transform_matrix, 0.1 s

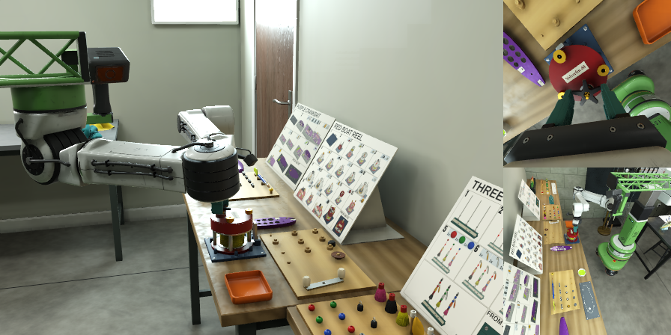R 708 65 127, 0 0 -100, -53 -85 0, 51. Base. Camera 372 -1070 564, 34 90 -27, 94 -35 -1
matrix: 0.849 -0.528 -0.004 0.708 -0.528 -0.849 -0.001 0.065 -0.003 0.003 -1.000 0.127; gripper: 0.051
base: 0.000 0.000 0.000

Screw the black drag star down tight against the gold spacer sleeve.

matrix: 0.479 -0.878 0.004 0.709 -0.878 -0.479 0.002 0.064 0.000 -0.005 -1.000 0.127; gripper: 0.041
